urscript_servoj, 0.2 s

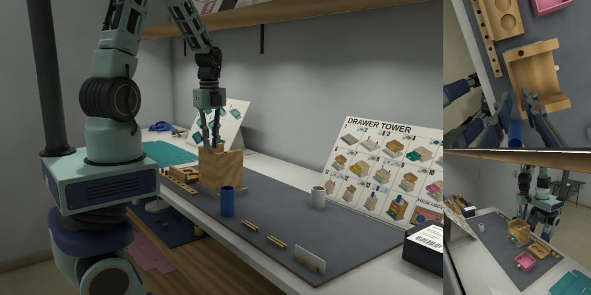R joints -25 16 -4 123 1 40 -69, 395 144 193, 1 0 -100, 100 -1 1, 22. Torso joints 404. Base. Camera -213 -849 466, 53 81 -24, 83 -55 -1
servoj([-0.4364, 0.2837, -0.0666, 2.1415, 0.0253, 0.7066, -1.2105])
rq_move(214)
set_torso([0.404])
set_base([0.000, 0.000, 0.0000])

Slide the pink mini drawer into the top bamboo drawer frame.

servoj([-0.4924, 0.3160, -0.0986, 2.0263, 0.0331, 0.7985, -1.1970])
set_base([0.000, 0.000, 0.0001])
